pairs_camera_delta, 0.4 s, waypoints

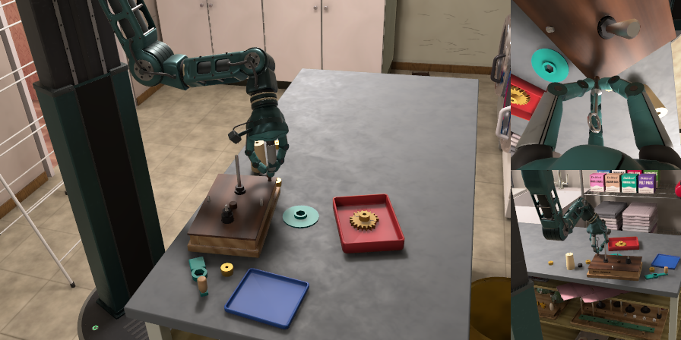R 34 -3 1270, 7 85 52, -16 -51 85, 9, tips 0 -12 152, 12 7 151, -12 7 151. Base. Camera 747, -7 -85 -52

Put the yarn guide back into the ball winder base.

position x=+1 y=+18 z=+12 rotation rx=+0.2 ry=-0.2 rz=+0.3 grip=-9 thumb thumb_x=+0 thumb_y=+17 thumb_z=-10 index index_x=-22 index_y=-13 index_z=-15 middle middle_x=+22 middle_y=-13 middle_z=-15 | base forward=+0 left=+0 turn_left=+0.0
